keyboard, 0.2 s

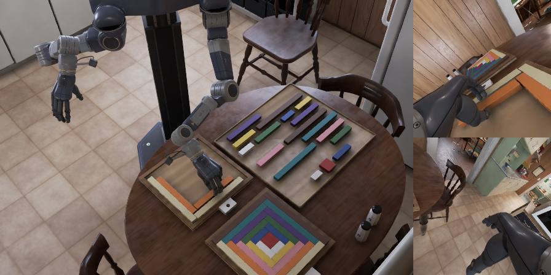R -556 1170 1152, 0 100 0, -28 0 -96, 96, tips 15 -12 123, 21 106 124, 4 106 125, -13 107 122, -28 104 102. L -42 1401 926, 24 94 -26, -63 35 69, 26, tips 15 -26 124, 24 -67 125, 7 -67 125, -10 -42 56, -22 -41 51. Base. Camera 1434, -4 76 65, 100 5 0

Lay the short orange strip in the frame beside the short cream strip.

L> d1 f1 s2 middle 0 -1 0 ring 0 1 5 little -1 1 4
